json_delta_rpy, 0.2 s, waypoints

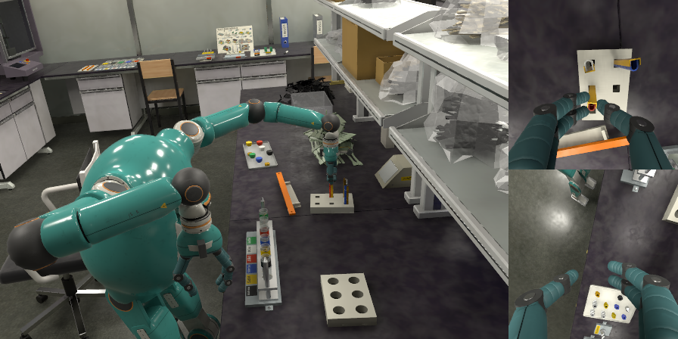R 359 -398 1101, 0 0 -100, 85 53 0, 42, tips 0 -30 146, 12 29 146, -12 29 147. L 500 514 909, 0 1 -100, 8 -100 -1, 9, tips 0 13 146, 12 -13 147, -12 -13 147. Base. Camera 713 -1073 1702, -29 86 -42, 96 28 -8

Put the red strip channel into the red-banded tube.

{"right": {"thumb": {"thumb_x": 0.0, "thumb_y": 0.8, "thumb_z": -0.3}, "index": {"index_x": 0.0, "index_y": 0.1, "index_z": -0.1}, "middle": {"middle_x": 0.0, "middle_y": -0.1, "middle_z": 0.1}}, "left": {"grip": 0.00, "thumb": {"thumb_x": 0.0, "thumb_y": -5.0, "thumb_z": -3.0}, "index": {"index_x": 0.0, "index_y": 3.0, "index_z": -2.0}, "middle": {"middle_x": 0.0, "middle_y": 3.0, "middle_z": -2.0}}, "base": {"forward": 0.0, "left": 0.1, "turn_left": 0.0}}
